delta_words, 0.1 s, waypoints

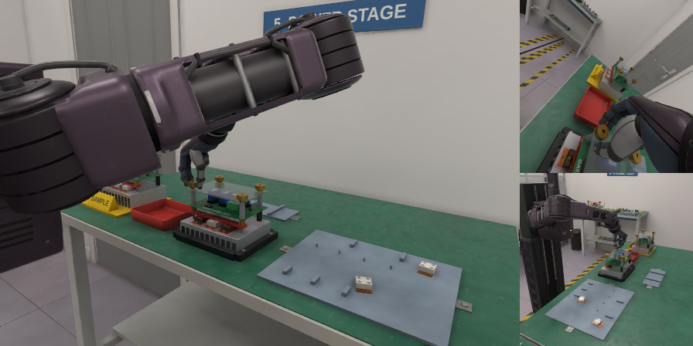R -140 200 710, 1 100 0, -67 1 74, 23, tips 11 21 104, 20 58 106, 5 57 105, -8 36 47, -18 35 43. Base. Camera 324, 1 24 97, 100 -2 0

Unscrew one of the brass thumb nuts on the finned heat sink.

R left 2 up 1 near 1 cw 28 open 1t501499500i499501500m500500500r500499506l500498504 B500501500
